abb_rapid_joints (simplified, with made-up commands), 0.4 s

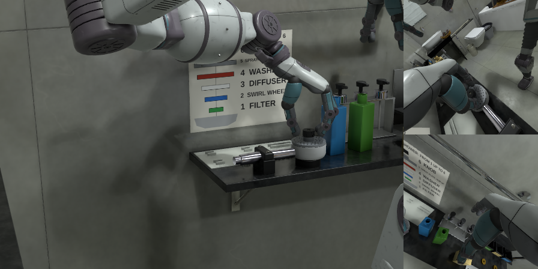R joints 28 56 -18 137 38 -88 46, 527 -278 272, 0 0 -100, 100 0 0, 119, tips 21 -14 152, 30 130 154, 6 130 155. L joints 73 35 -88 105 91 -56 -52, 486 -43 91, 0 0 -100, 39 92 0, 36, tips 24 -31 153, 34 -88 155, 9 -87 153. Torso joints 540. Camera -813 755 532, 89 -36 -29, -38 -92 -2
T_ROB_R: MoveAbsJ [27.6,56.2,-18.0,136.7,37.6,-87.6,46.4], v10, fine, tool0;
T_ROB_R: g_MoveTo 119.0;
T_ROB_R: Set_thumb [21.3,-13.6,151.9];
T_ROB_R: Set_index [30.0,129.6,153.6];
T_ROB_R: Set_middle [5.7,130.3,154.5];
T_ROB_L: MoveAbsJ [72.9,35.2,-87.6,105.2,90.7,-56.1,-52.5], v10, fine, tool0;
T_ROB_L: g_MoveTo 35.9;
T_ROB_L: Set_thumb [24.0,-30.9,152.9];
T_ROB_L: Set_index [33.5,-87.9,154.5];
T_ROB_L: Set_middle [9.0,-86.5,153.2];
Set_torso [539.8];

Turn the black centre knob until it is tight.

T_ROB_R: MoveAbsJ [27.6,56.2,-18.1,136.7,37.5,-87.6,46.4], v10, fine, tool0;
T_ROB_L: MoveAbsJ [73.3,35.4,-87.5,105.7,91.0,-56.4,-52.1], v20, fine, tool0;
T_ROB_L: g_MoveTo 39.8;
T_ROB_L: Set_thumb [21.3,-27.9,153.4];
T_ROB_L: Set_index [34.3,-87.8,154.7];
T_ROB_L: Set_middle [9.5,-87.3,154.2];
